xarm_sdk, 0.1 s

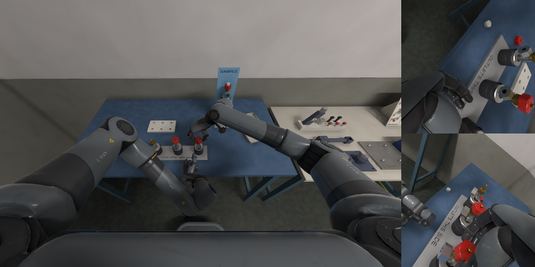R 528 10 133, -4 -1 -100, 3 100 -1, 31, tips 16 21 124, 26 69 125, 6 70 125, -14 43 56. L 437 49 89, 100 0 -5, 4 -49 87, 52, tips 17 -12 123, 27 -81 125, 6 -81 124, -13 -40 67. Base. Head 0 52. Camera 126 -1 697, 62 0 -79, 0 -100 0
right.set_servo_cartesian([528.4, 10.5, 133.3, -179.5, -2.2, 178.5])
right.set_gripper_position(277)
right.move_thumb(16.3, 21.4, 123.7)
right.move_index(25.5, 69.0, 124.8)
right.move_middle(5.6, 69.5, 124.8)
right.move_ring(-13.6, 42.9, 56.3)
left.set_servo_cartesian([436.9, 48.8, 89.3, 93.3, -29.1, 88.5])
left.set_gripper_position(464)
left.move_thumb(17.2, -12.3, 123.4)
left.move_index(26.7, -81.0, 124.5)
left.move_middle(5.6, -81.5, 124.4)
left.move_ring(-13.1, -40.2, 66.5)
base.move(0.0, 0.0, 0.0)
head.move(0.0, 51.9)

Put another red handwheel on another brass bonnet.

right.set_servo_cartesian([529.0, 11.5, 146.9, -179.5, -2.2, 178.5])
right.set_gripper_position(298)
right.move_thumb(16.3, 20.0, 123.7)
right.move_index(25.5, 71.5, 124.8)
right.move_middle(5.6, 71.5, 124.8)
right.move_ring(-13.4, 43.0, 56.3)
left.set_servo_cartesian([419.2, 93.8, 85.8, 95.6, -9.8, 89.0])
left.set_gripper_position(483)
left.move_thumb(17.2, -11.0, 123.4)
left.move_index(27.1, -81.8, 124.5)
left.move_middle(5.6, -82.3, 124.4)
left.move_ring(-13.2, -40.4, 66.0)
base.move(0.0, 0.1, 0.0)
